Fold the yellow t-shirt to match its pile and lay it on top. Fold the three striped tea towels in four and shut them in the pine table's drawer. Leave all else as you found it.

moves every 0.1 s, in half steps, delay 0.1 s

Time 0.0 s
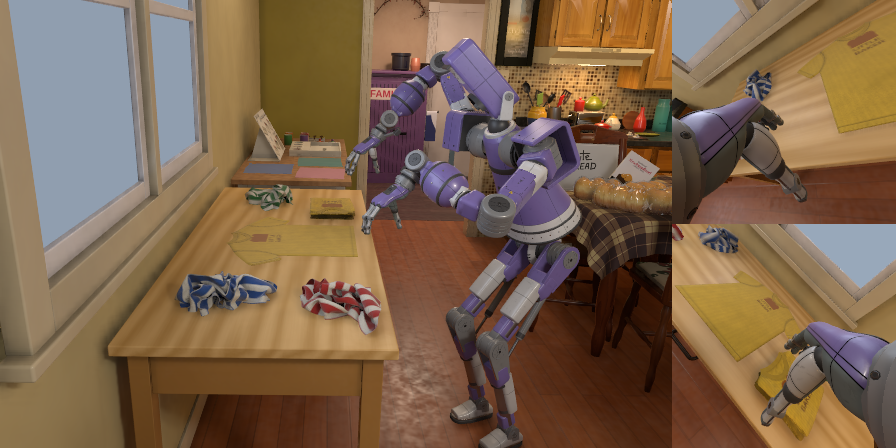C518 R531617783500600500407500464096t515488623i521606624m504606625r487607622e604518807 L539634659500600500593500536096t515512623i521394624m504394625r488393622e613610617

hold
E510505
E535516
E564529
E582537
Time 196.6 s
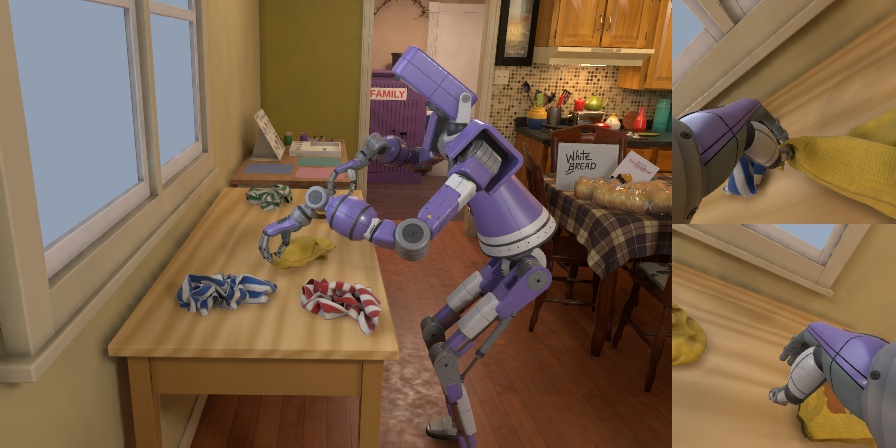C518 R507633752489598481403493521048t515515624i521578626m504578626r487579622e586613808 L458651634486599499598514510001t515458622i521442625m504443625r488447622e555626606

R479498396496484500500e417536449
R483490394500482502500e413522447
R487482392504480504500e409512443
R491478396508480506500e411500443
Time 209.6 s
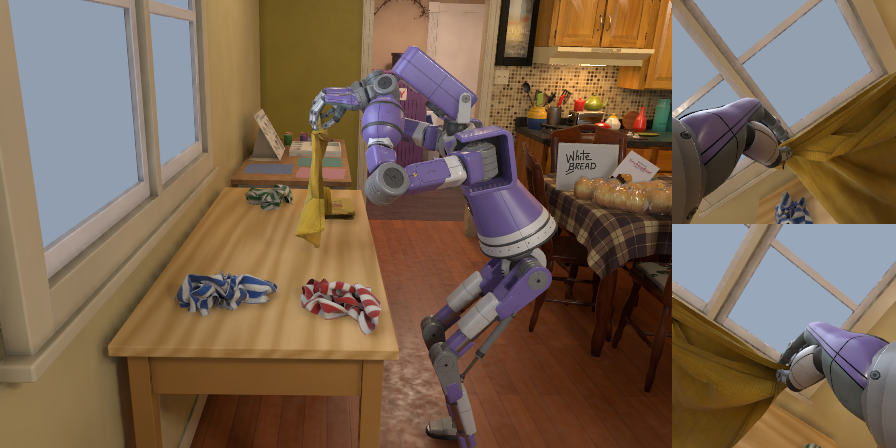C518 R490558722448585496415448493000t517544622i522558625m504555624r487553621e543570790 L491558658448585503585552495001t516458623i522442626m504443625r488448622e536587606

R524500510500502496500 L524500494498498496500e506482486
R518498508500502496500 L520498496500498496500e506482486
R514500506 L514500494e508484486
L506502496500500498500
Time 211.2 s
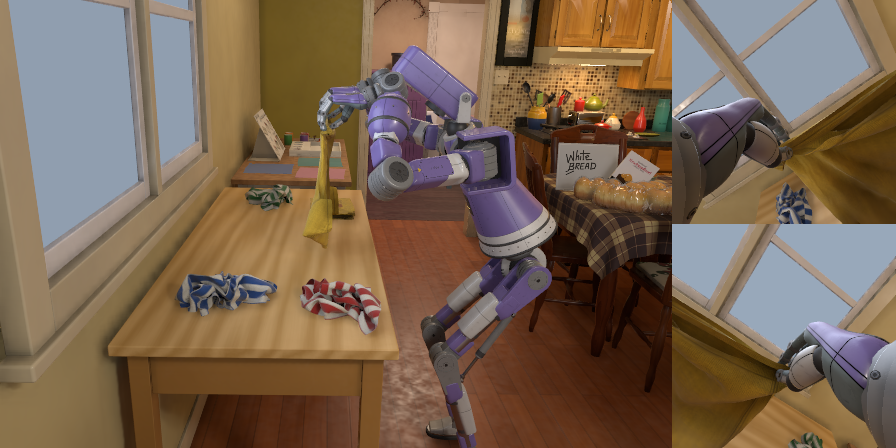C518 R494558724450586496414450494000t517544622i522558625m504555624r487553621e545569791 L496558657450587502587550496000t516458623i522442626m504443625r488448622e538583603

hold
hold
hold
hold
hold
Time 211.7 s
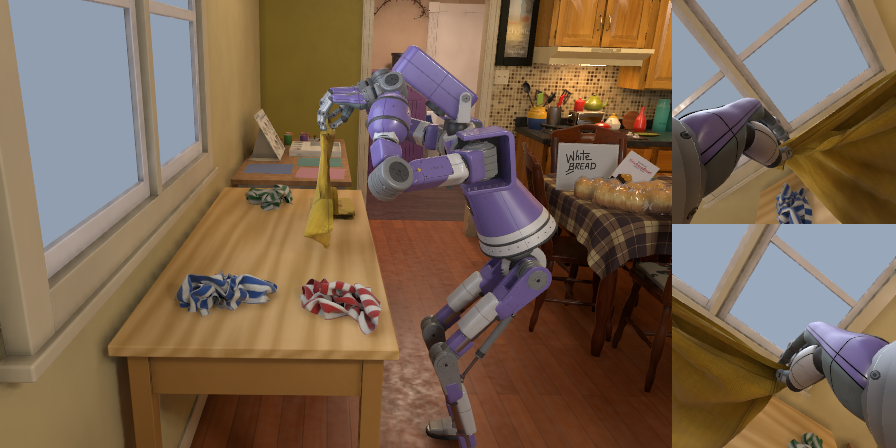C518 R494558724450586496414450494000t517544622i522558625m504555624r487553621e545569791 L496558657450587502587550496000t516458623i522442626m504443625r488448622e538583603

hold
hold
hold
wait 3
R504496500500500498500 L504496500500500498500e500490500
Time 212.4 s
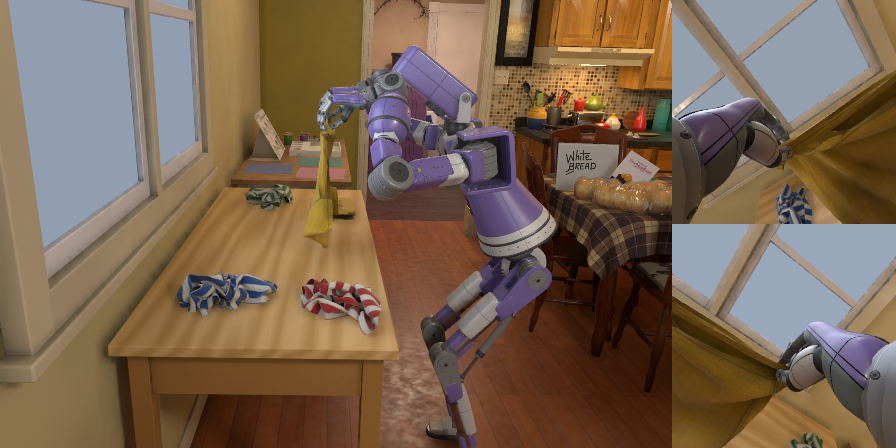C518 R494558724450586496414450494000t517544622i522558625m504555624r487553621e545569791 L496558657450587502587550496000t516458623i522442626m504443625r488448622e538583603

R510494500500502496500 L510492502500498496500e500480496
R518490500502502494500e502478496 L518488502498498494500e504462492
R524488498502502490500e504470498 L522488504498498492500e510450484
R528488498502502490500e506466498 L526488504498498490500e514444480
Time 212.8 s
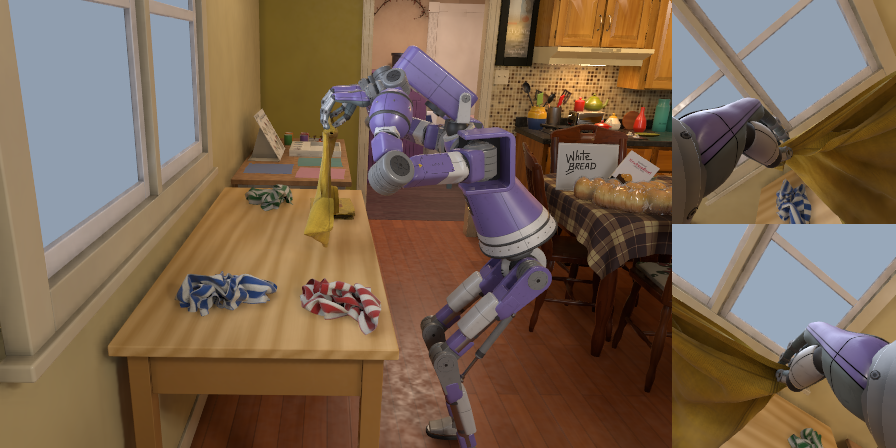C518 R498557724454589498412454494000t517544622i522558625m504555624r487553621e545565790 L499557658454589501589546497000t516458623i522442626m504443625r488448622e539577602

R528492498502502490500e506468498 L528492502500496490500e516446478
R528496500502502490500e510470502 L528494500500498490500e516450482
R528498500502502492500e516470510 L530498500500498492500e520460482
R530502500502500492500e522470512 L530500502500500492500e516464482
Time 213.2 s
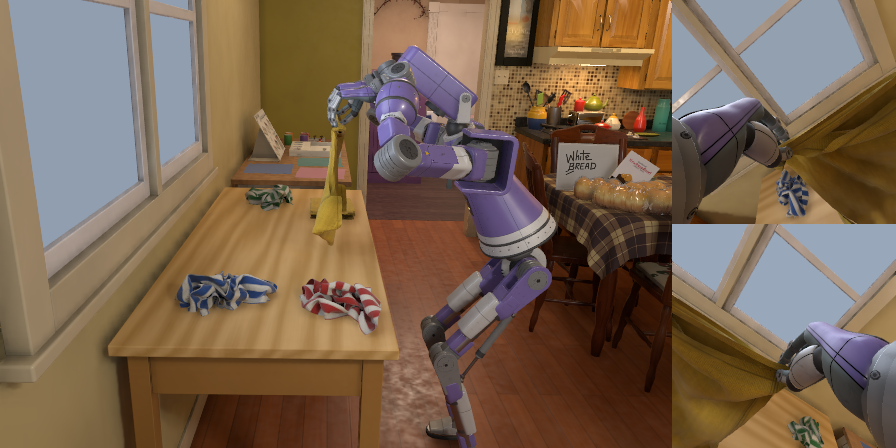C518 R503556723459591499409459495000t517544622i522558625m504555624r487553621e546560790 L504556658459591500591541498000t516458623i522442626m504443625r488448622e541569599

R528504502500500494500e524472514 L530504500500500494500e522470482
R522504502500500496500e520480512 L522504500e516480486
R516504500500500498500e514486508 L516504500500500498500e512486490
Re508492504 Le506492494
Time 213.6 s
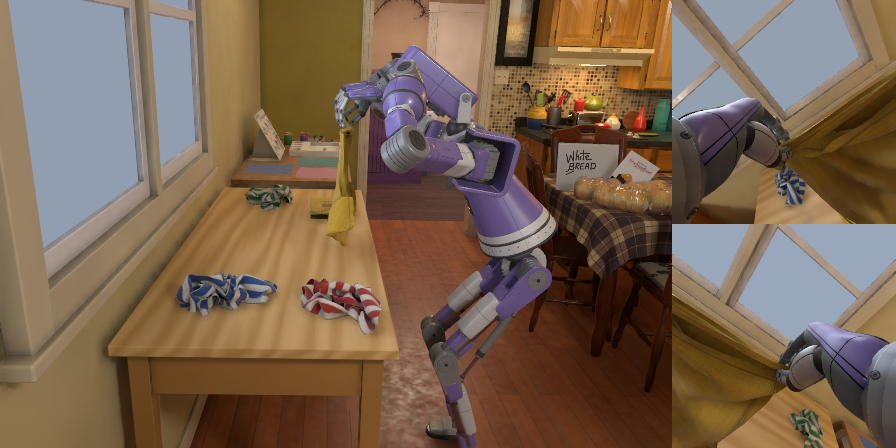C518 R509557723462593500408462495000t517544622i522558625m504555624r487553621e551554793 L510557658462592499592538498000t516458623i522442626m504443625r488448622e545562595

hold
R500500502
hold
hold
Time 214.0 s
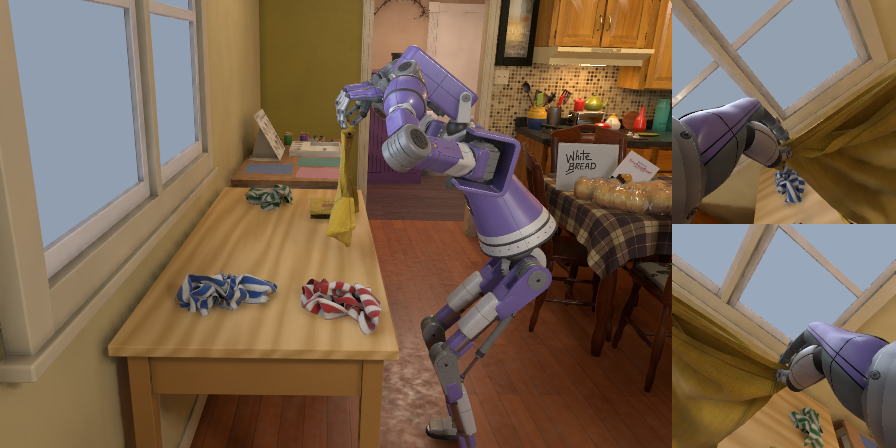C518 R509557723462593500407462495000t517544622i522558625m504555624r487553621e551554793 L510557658462593499593538498000t516458623i522442626m504443625r488448622e546562595

hold
hold
hold
R494512500500500498500 L496512500500500498500e508498492
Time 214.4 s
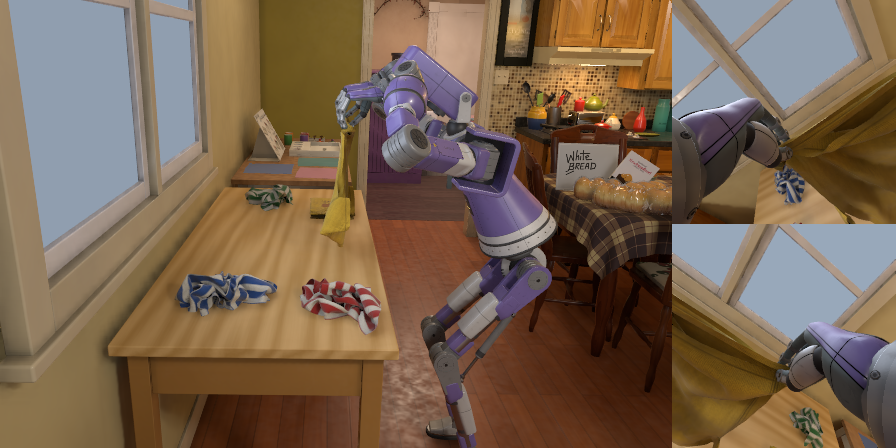C518 R509557723462593500407462495000t517544622i522558625m504555624r487553621e551554793 L510557658462593499593538498000t516458623i522442626m504443625r488448622e546562595

R488526500500500496500 L488526500500500496500e516498482
R478542500500500496500 L478542498500500496500e522502474
R470552500500500496500 L470552498500500496500e524502472
R464558500500500494500 L464560498500500494500e520508476
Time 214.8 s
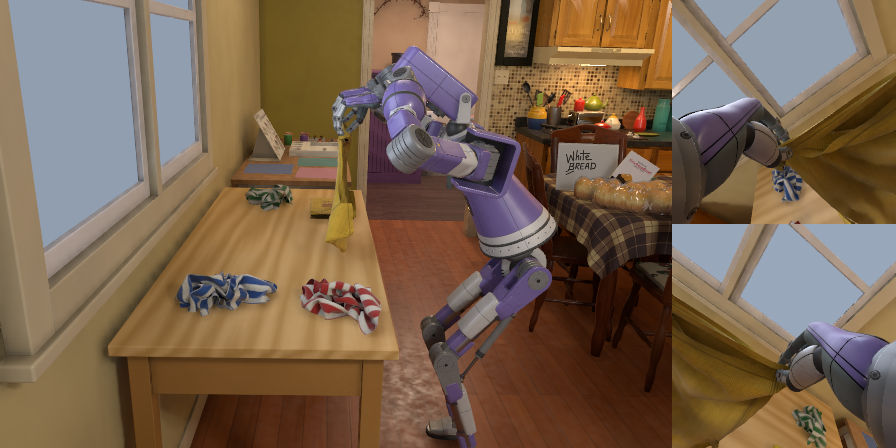C518 R505564723465594500406465495000t517544622i522558625m504555624r487553621e550558794 L506564658465594499594535498000t516458623i522442626m504443625r488448622e549562591

R460558500500500494500 L458560498e510520484
R456556499500500496500 L454556497502500494500e500532490
R452550499500500496500 L452552499e494532498
R450548499 L450550499500500496500e492528500
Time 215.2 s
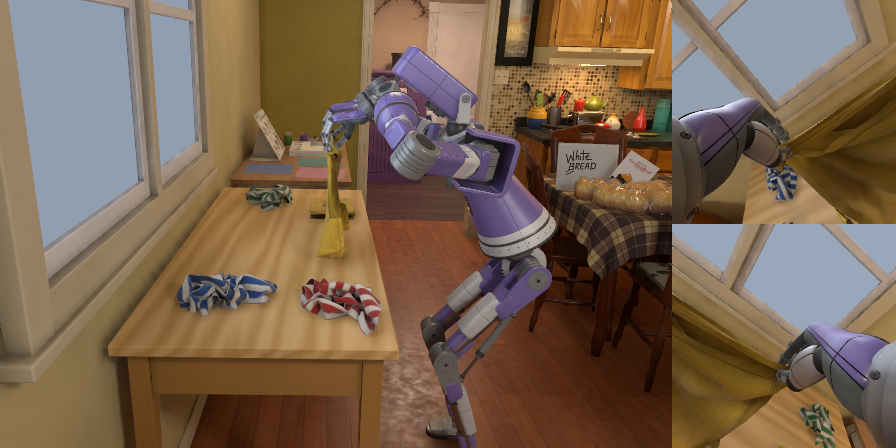C518 R497576723469595500405469495000t517544622i522558625m504555624r487553621e548565794 L497576658469595500595531498000t516458623i522442626m504443625r488448622e550567589

R450546499500500496500 L450548499500500496500
R448546499498500496500 L448546497500500496500
R446544499498500496500 L446546499500500496500
R446546499500500496500 L446546499500500496500
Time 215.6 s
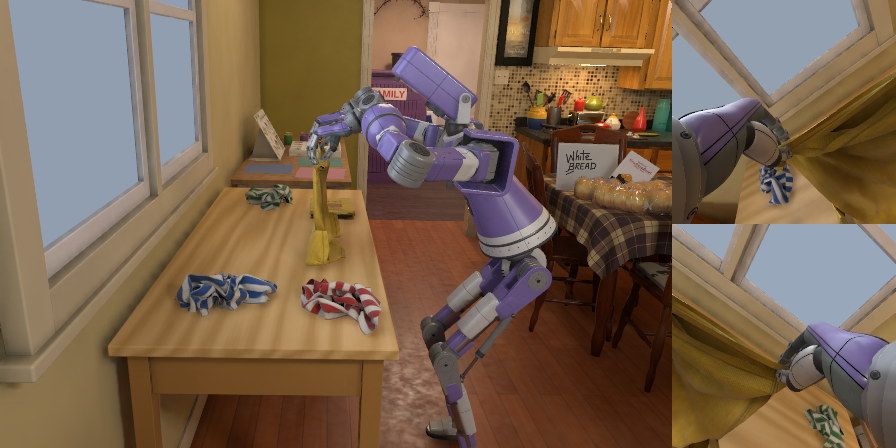C518 R488584723471596499404471495000t517544622i522558625m504555624r487553621e547569793 L489584658471596499596529498000t516458623i522442626m504443625r488448622e549571590

R446546499 L446546499
R448546499500500498500e490516490 L448546497500500498500
R448546499500500498500 L448548497500500496500e488530514
R448546499 L448548497
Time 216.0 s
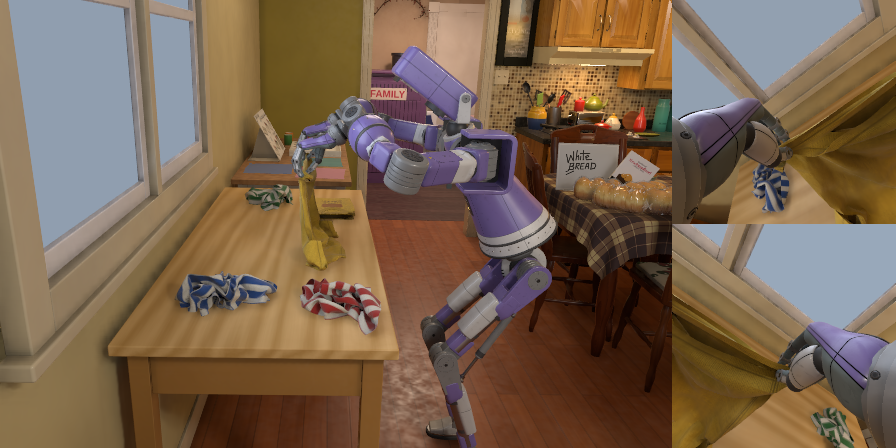C518 R476595723474597500404474495000t517544622i522558625m504555624r487553621e544574790 L477594658474597499597526498000t516458623i522443626m504443625r488448622e545577593

R448550499 L450552499500500502500
R450548499 L450550499
R452548499500500504500 L450550499
R452548499 L450550499500500502500
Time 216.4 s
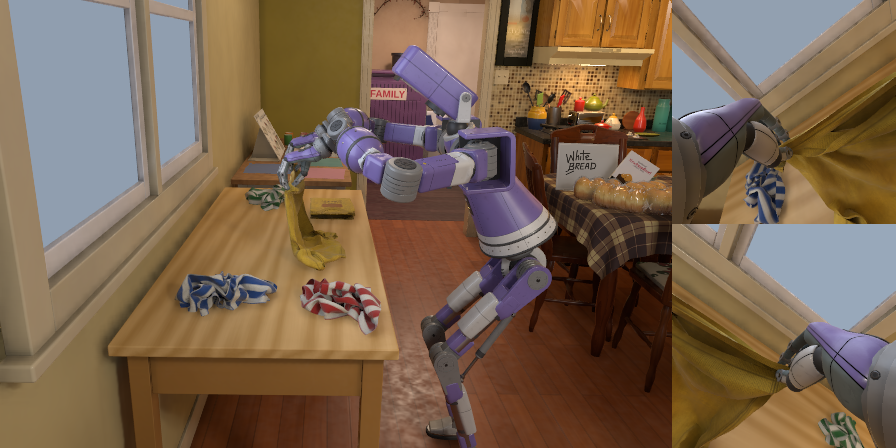C518 R465605723474597500404474495000t517544622i522558625m504555624r487553621e541579787 L466605658474597499597526498000t516458623i522443626m504443625r488448622e543583596

R450548499 L452550497500500504500
R450548499498500504500 L452550497
R450548499 L452552497500500504500e490518516
R452550499500500504500e488520480 L452552499
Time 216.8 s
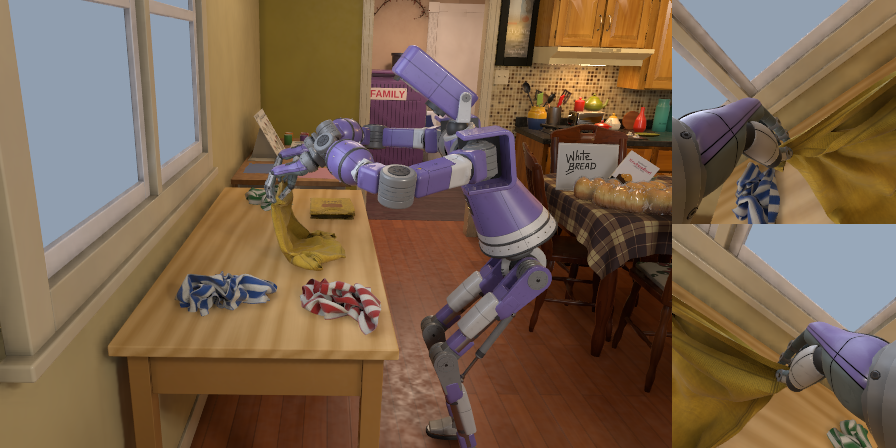C518 R457614722472596499404472495000t517544622i522558625m504555624r487553621e539584784 L458614657473596499596527498000t516458623i522443626m504443625r488448622e542587598

R452550499 L452550499500500504500
R452548499500500504500 L452550499
R454554499 L452554497500500504500
R454554501500500504500 L454554497
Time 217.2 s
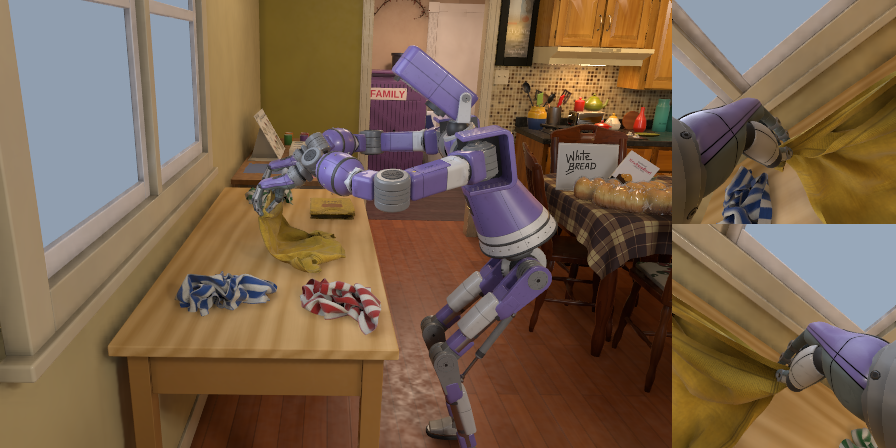C518 R446626722471596500404471495000t517544622i522558625m504555624r487553621e536589778 L447625657471596499596529498000t516458623i522443626m504443625r488448622e539592604

R454552499500500506500 L456556497500500506500
R456554499500500508500 L458556500500500506500
R456554499500500508500 L458558500500500508500
R458554500498502508500e490524466 L458556500500500508500
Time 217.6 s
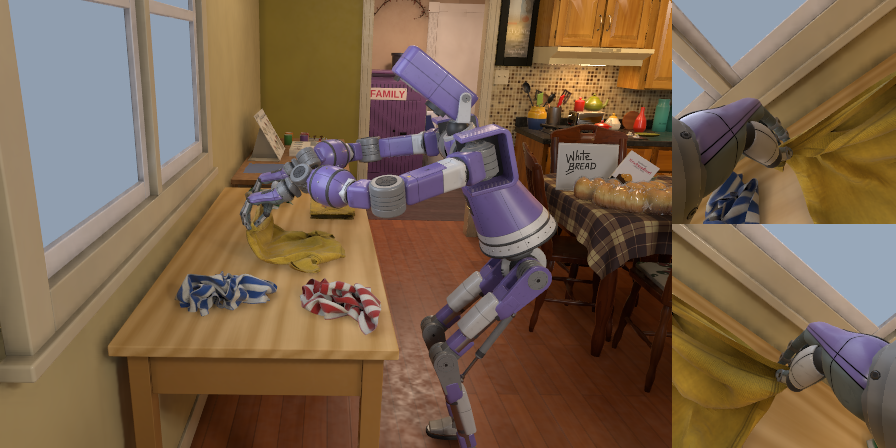C518 R438635722468595500406468494000t517544622i522558625m504555624r487553621e534594774 L439635657468595499595532498000t516458623i522443626m504443625r488448622e537596609

R460556500498502508500 L460558500500500508500
R460554500500500508500 L460556498500500508500
R460556500500500508500 L460558498500500508500
R460556500500500508500 L462558498500500508500
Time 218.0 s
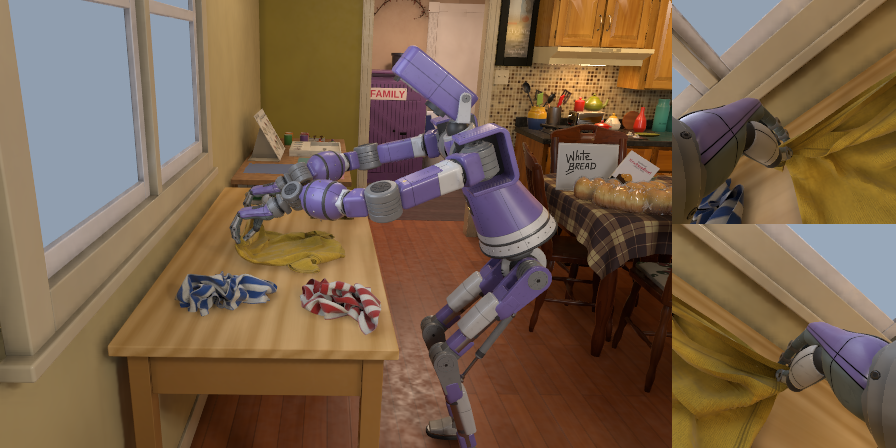C518 R430647722463593499407463495000t517544622i522558625m504555624r487553621e533599766 L430646657463593499593537498000t516458623i522442626m504443625r488448622e535602616

R462556502500500508500 L464556500500500508500
R470546502 L470548500500500506500
R480534500500500504500 L478536500500500506500
R488516500500502504500 L488520498
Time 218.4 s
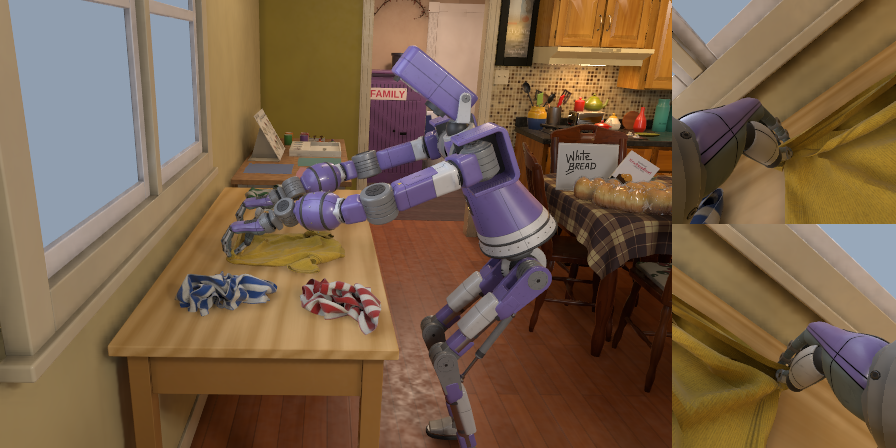C518 R422658722459591499409459494000t517544622i522558625m504555624r487553621e531605752 L423658657459591499591541497000t516458623i522442626m504443625r488448622e533607629

hold
L500500500
R500500502500500500500
hold
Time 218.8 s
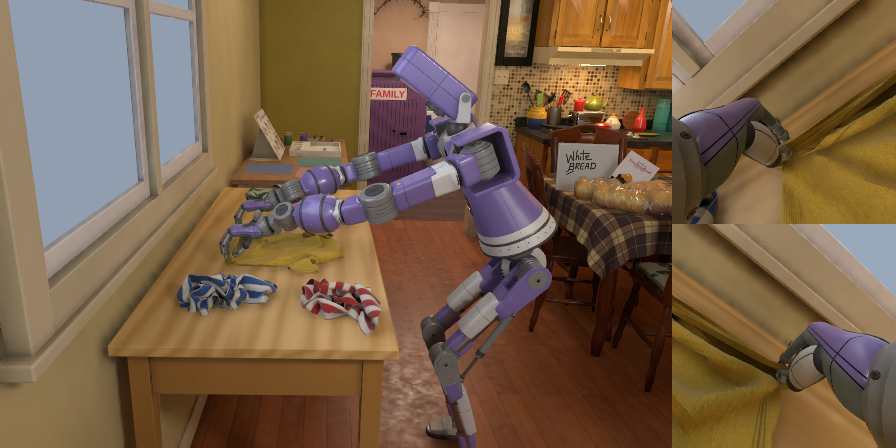C518 R422658722458591499409458495000t517544622i522558625m504555624r487553621e531606751 L423659657458591499591542498000t516458623i522442626m504443625r488448622e533607630

hold
hold
R498502500 Li498511496
R496502500 L498502500t500492497i498508497m500503499r500498500
R494504500t500504499i499494498m501500500r500502500 L496504498t500501500i499502499m500499500r500494500
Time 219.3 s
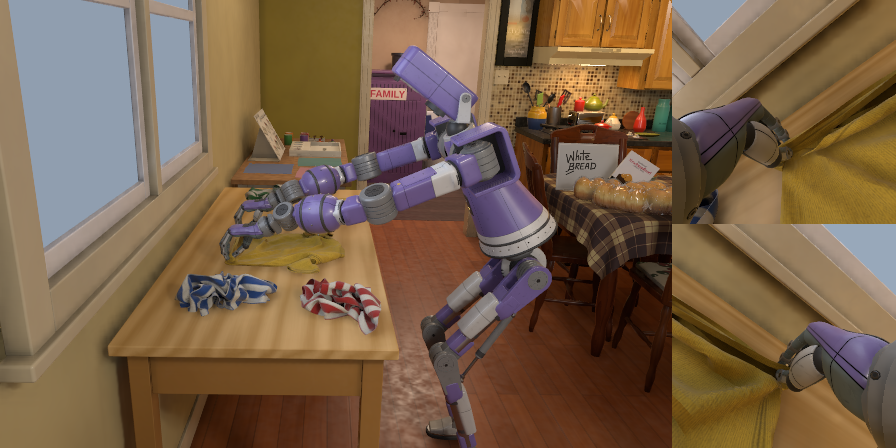C518 R421659722458591499409458495000t517544622i522558625m504555624r487553621e531606750 L423659657458591499591542498001t515458623i521442626m504443625r488448622e533607631

R492504502t499495501i499499500m500503501r500506500 L496506498t500507501i500499499m500498500r500492500
R494504502t498486502i499506500m500508501r500510500 L496504498t500513502i500493500m500492500r500489500
R494502502t498488502i500503500m500505501r500506500 L496504500t499508501i500497500m500497500r500496500
R496502500t499486502i500508501m500508501r500509500 Lt499509500i500493500m500494500r500494500
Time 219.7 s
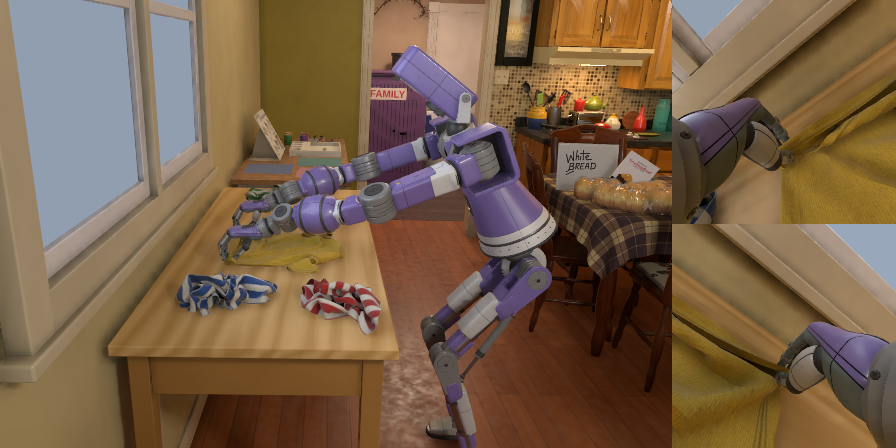C518 R420660722458591499409458495012t515534623i521561625m504561625r487561621e530605747 L422660656458591499591542498016t515468625i521438625m504438625r487438622e533607633

R496500498t500495501i500503501m500503501r500503500 L498500500t500502500i500498500m500499500r500498500
R496496500t500493500i500507500m500507500r500508500 L496496496t500506500i500493500m500493500r500492500
R498490504t500499500i500501500m500501500r500502500 L496490496t500502500i500498500m500497500r500497500
R498486506t500494500i500506500m500506500r500506500 L496484498t500507500i500493500m500493500r500493500
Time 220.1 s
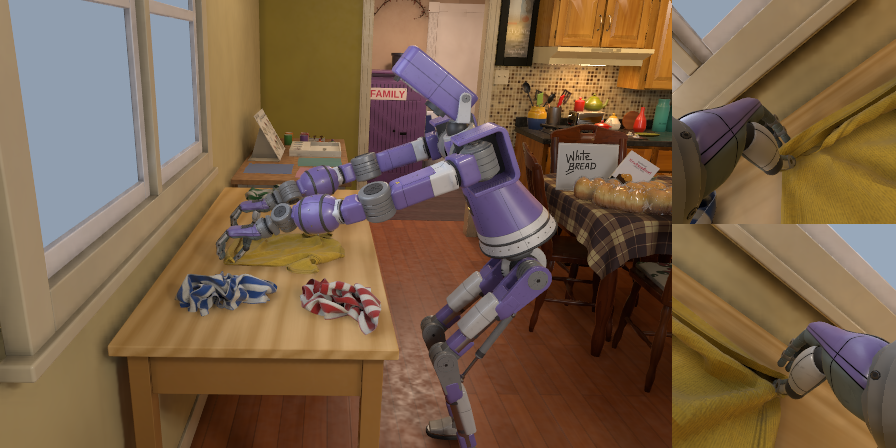C518 R419659722458591499409458495025t515527624i521567625m504567625r487568621e530605746 L421659656458591499591542498026t515474624i521433625m504433625r487432622e532607633

R498480508t500498500i500502500m500502500r500501500 L498478496500500498500t500502500i500499500m500499500r500499500
R502468506500496496500t500493500i500507500m500507500r500507500 L500468494500504494500t500506500i500494500m500494500r500494500e494474478
R506458510500492490500t500491500i500508500m500508500r500508500 L506458490500508490500t500508500i500492500m500492500r500492500e494464464
R518448512500486482500t500492500 L518448488500512484500
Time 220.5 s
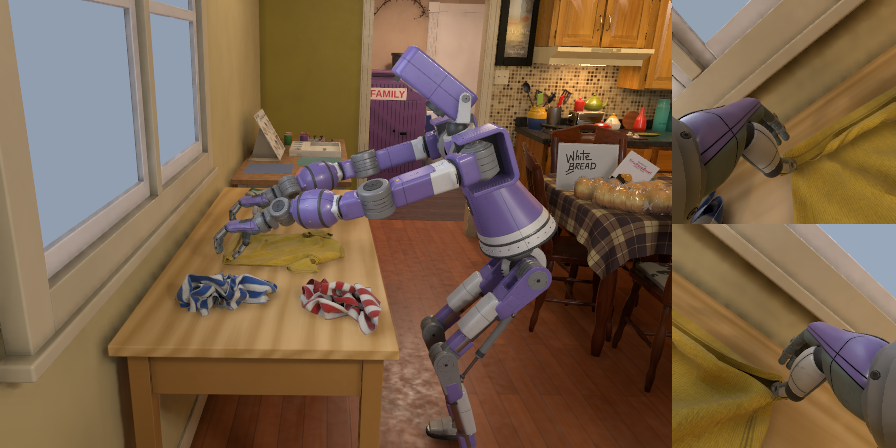C518 R420653724461592498408461493038t515521624i521573626m504573625r487574621e529601751 L421653655461592500592539495037t515479624i521427625m504427625r487426622e532602629

R532442512500482478500e499448564 L530442488500518478500
R546438515502480476500 L540438486500520474500
R552442517504480474500m500501500 L548440487498520474500
R558444519504482474500 L556444483496518474500
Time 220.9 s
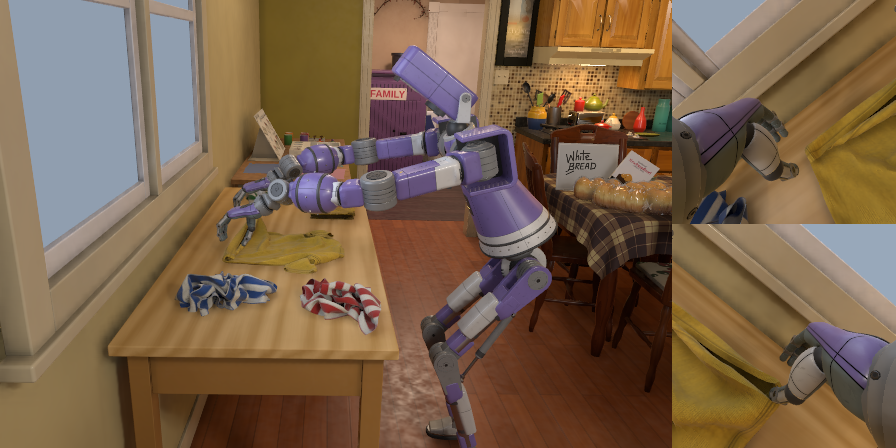C518 R427643726474597496405474482046t515516624i521577626m504577625r487578621e530594761 L428643653475597503596525485047t515484624i521422625m504422625r487422622e532595620

R564446521504482474500 L564446479494518474500
R572450525506482474500 L570448477494516474500
R572456525506484476500 L570456479494516476500
R558466521504488482500 L560466483496512482500e520472458
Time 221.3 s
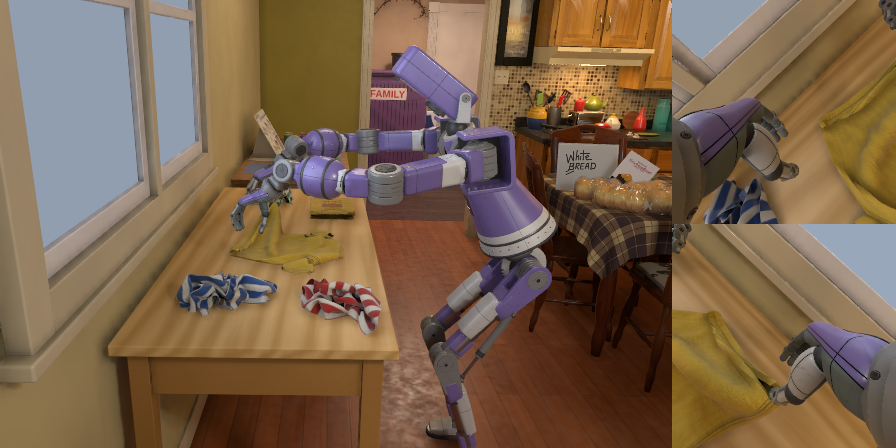C518 R443631731493600498405493468047t515516624i521577626m504578626r487578621e534585776 L444631648494600501596506472047t515484624i521422625m504422625r487422622e536587606

R544476517504492486500 L546478485498508486500
R524490510 L524488490498504492500
R508496504
R500500500500500498500
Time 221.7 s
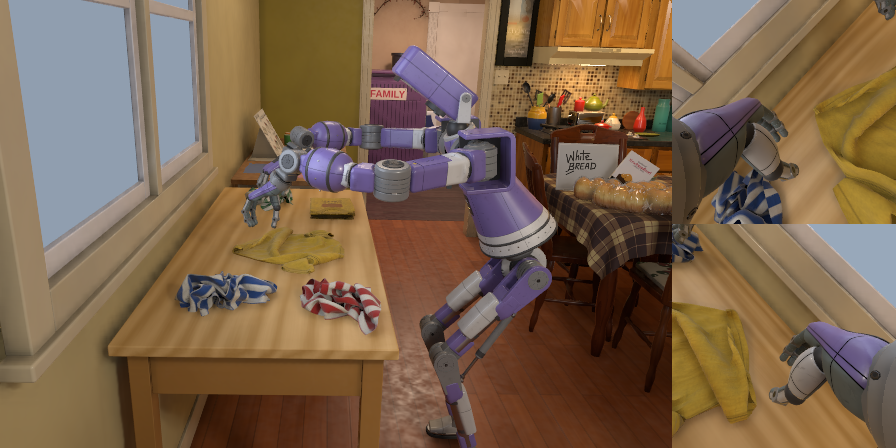C518 R449628734499600500406499465047t515516624i521577626m504578626r487578621e536583780 L450628646500600500595500468047t515484624i521422625m504422625r487422622e539584602

hold
hold
hold
B501500499
B506495491
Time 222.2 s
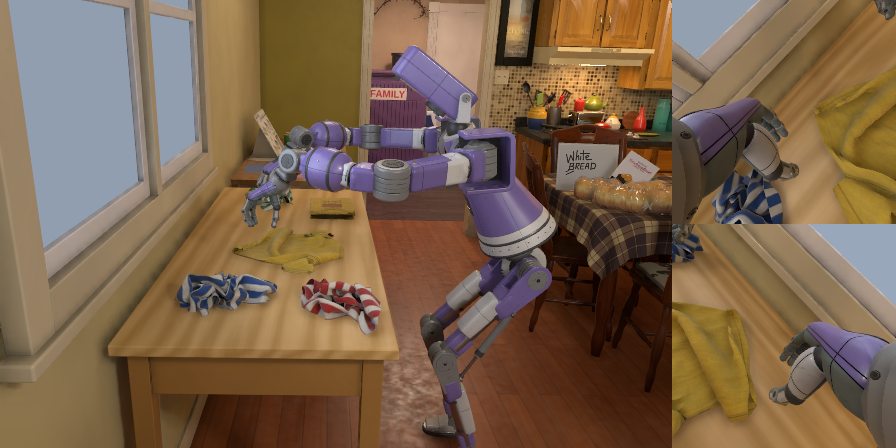C518 R449628734500600500406500465047t515516624i521577626m504578626r487578621e536583780 L450628646500600500595500468047t515484624i521422625m504422625r487422622e538584602

B515487477
B523479465
B525477462
B520482470
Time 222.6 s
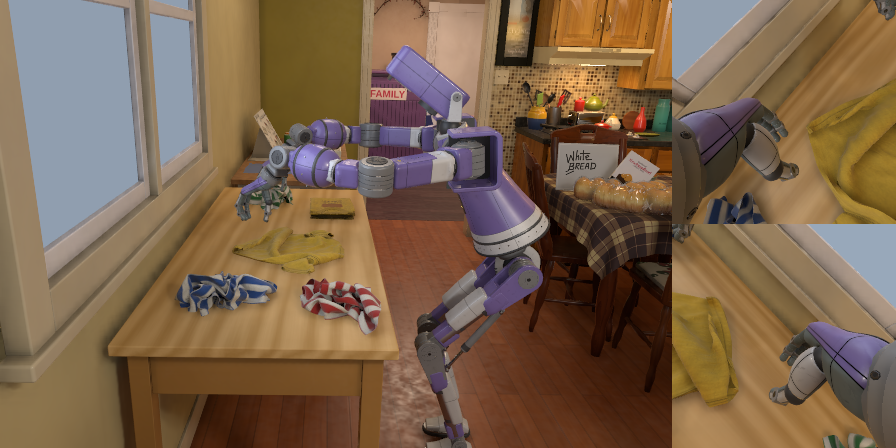C518 R445629755500600500404500472047t515516624i521577626m504578626r487578621e536583793 L439628668500600500592500460047t515484624i521422625m504422625r487422622e524584616

hold
hold
hold
hold
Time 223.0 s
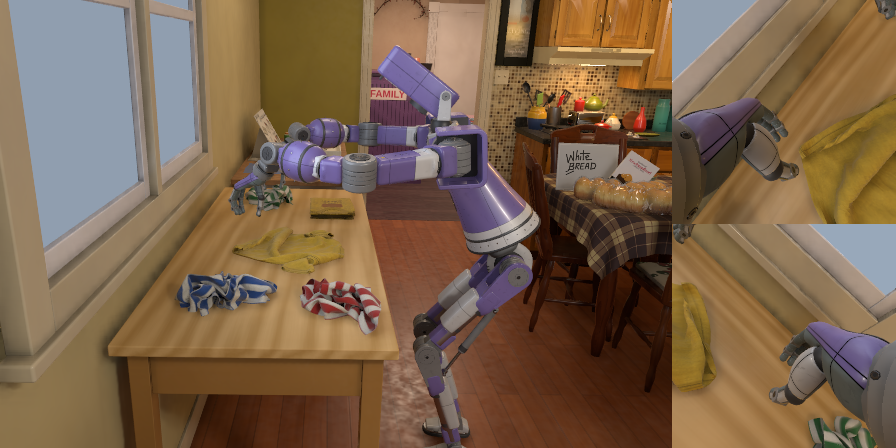C518 R444628761500600500403500475047t515516624i521577626m504578626r487578621e536583798 L436628674500600500591500458047t515484624i521422625m504422625r487422622e519584622

hold
hold
hold
hold
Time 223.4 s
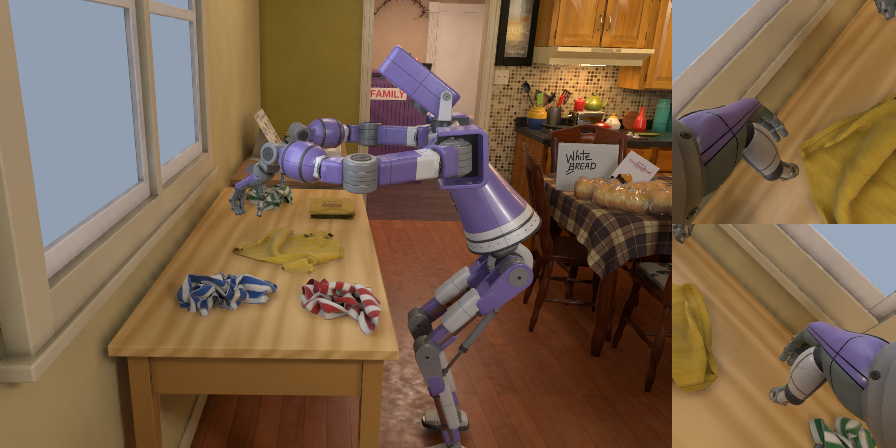C518 R444628761500600500403500475047t515516624i521577626m504578626r487578621e536583797 L436628674500600500591500458047t515484624i521422625m504422625r487422622e519584621

R503508492500506500500 L496508502
R508518481500512500500t500501500i500499500m500499500r500499500 L492516505t500499500i500501500
R513528469500520502500 L491528507500500502500
R516534462500526502500 L487534507m500501500r500501500
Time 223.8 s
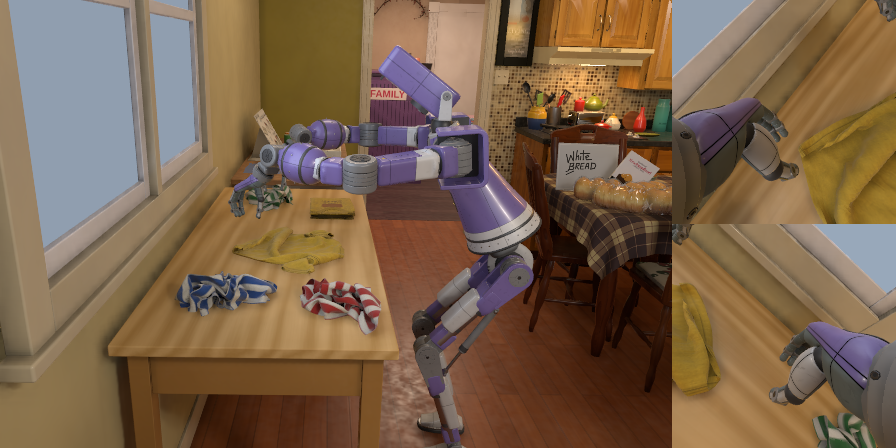C518 R446631758499600500402499482046t515516624i521577626m504577625r487577621e536584798 L435631675500600500591500458046t515484624i521423625m504422625r487422622e519585622

R518538456500530502500t500505500i500497500m500498500r500499500 L485540508502498504500
R518538456500528502500t500502500i500498500r500498500 L485538508t500499500
R520540454500528502500t500505499i500496499 L485540508i500501500
R520540456500530504500t500499500i500499500 L485538508500500502500r500501500
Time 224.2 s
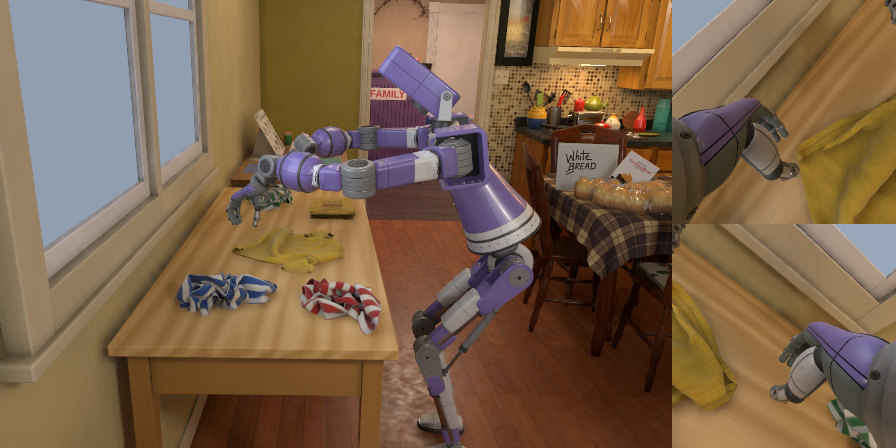C518 R449639749498600501400498503040t515520624i521574625m504575625r487576621e535587795 L432639676498600501591502458045t515483624i521423625m504423625r487423622e518590626

R520540456500530504500t500500501m500499500 L485538510500500504500i500501500m500501500
R518538456500530504500t500498501r500499500e483516468 L485540510r500501500
R518536456500530502500t500505500i500497500m500498500 L485540508502498504500t500495500i500503500m500502500
R518534458500528502500t500502500i500499500m500499500r500498500 L485538508t500499500i500501500m500501500
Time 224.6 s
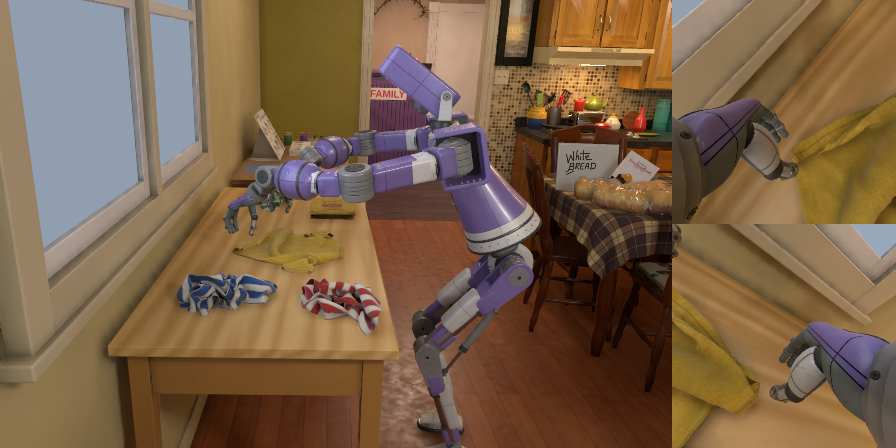C518 R453647740496600502403495524039t515520625i521573626m504574625r487575621e531591789 L429647678496600502591504459042t515482624i521424625m504424625r487424622e517594630

R515532464498524502500m500499500 L488530505
R512524475500518502500t500499500 L491522507500500502500
R505512487 L496512502
hold
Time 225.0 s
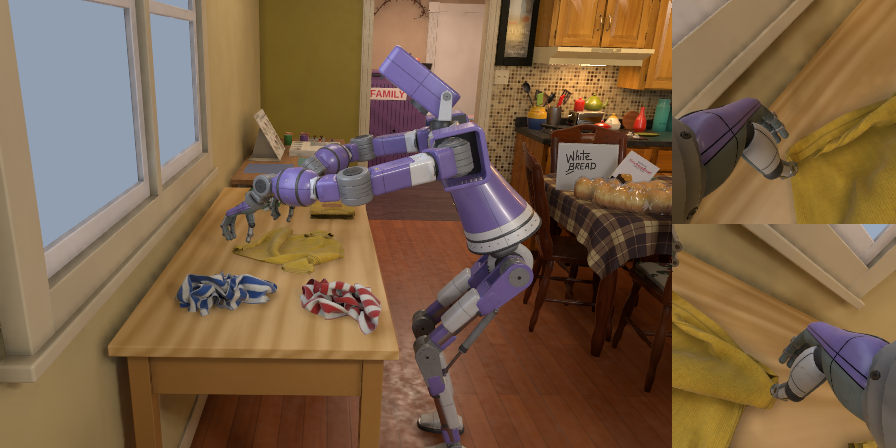C518 R455651735494600502407494536037t515521625i521572626m504573625r487573621e529595783 L427652679495600502591505459041t515481624i521425625m504425625r487424622e516596634

hold
hold
R500502502m500499500 L494504503t500502500i500498500m500498500r500499500
R498508504498502498500t500501500 L488510505500500498500t500503500i500497500m500497500r500498500
R497514506498504498500 L485520508497500494500t500505500i500495500m500495500r500496500
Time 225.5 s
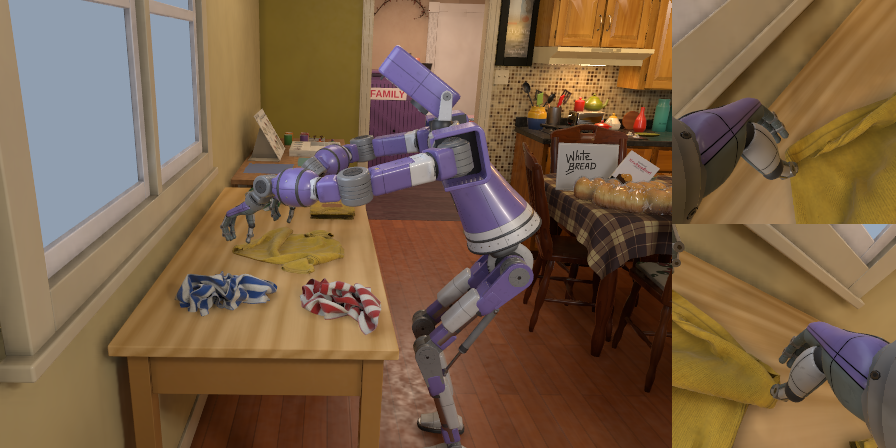C518 R455652735495600502407494536037t515521625i521572626m504573625r487573621e529595783 L426652679495600502591505459043t515482624i521424625m504424625r487423622e516596636

R495520509500504498500 L485526510497500492500t500502500i500498500m500498500r500498500
R497524506500504500500 L489532507497500492500t500504500i500496500m500497500r500496500
R498526504 L494534503497500492500i500498500
R500522500 L498530500495500494500
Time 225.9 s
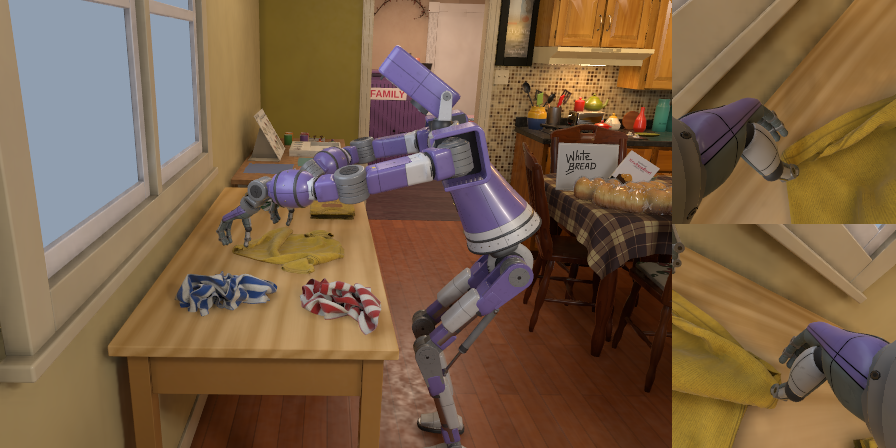C518 R455656736496600501408495539036t515522625i521573626m504573625r487573621e530598782 L424658681501600500591500459051t515486624i521420625m504420625r487419622e514598648

R500516500 L500522502
R500508500 L500512500498500498500
hold
hold
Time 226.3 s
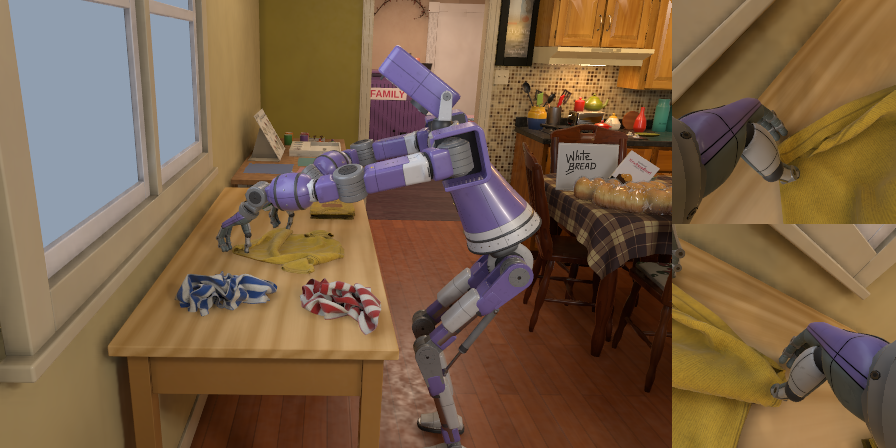C518 R455659736496600502408495539036t515522625i521573626m504573625r487573621e530599782 L424662681503600499591497459054t515488624i521419625m504419625r487418622e514598653

hold
L498500500t500497500i500503500m500503500r500503500
L496500502t500495500i500502500m500501500r500507500
L494500505t500497500i500502500m500502500r500502500
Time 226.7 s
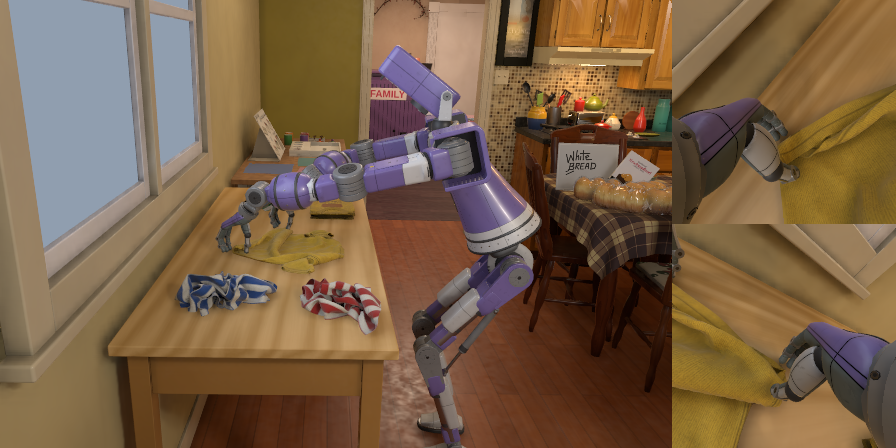C518 R455659736496600501408495539036t515522625i521573626m504573625r487573621e530599782 L423662681503600499591496459050t515486624i521421625m504421625r487421622e514598655

Lt500495500i500505500m500505500r500505500
Lt500496500r500506500
L498500500t500493500i500505500m500507500r500505500
Lt500496500i500505500m500505500r500506500
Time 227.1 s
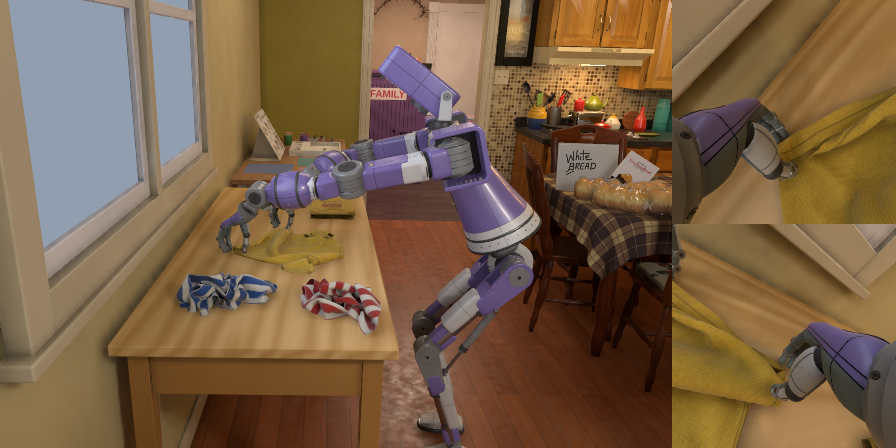C518 R455659736496600502408495539036t515522625i521573626m504573625r487573621e530599782 L423662681503600499591496459040t515481624i521426625m504426625r487427622e514597658

Lt500496500i500505500m500505500r500504500
Lt500496500i500505500m500504500
Lt500499500i500501500m500501500r500503500
Lt500494499i500504499m500502499r500505500
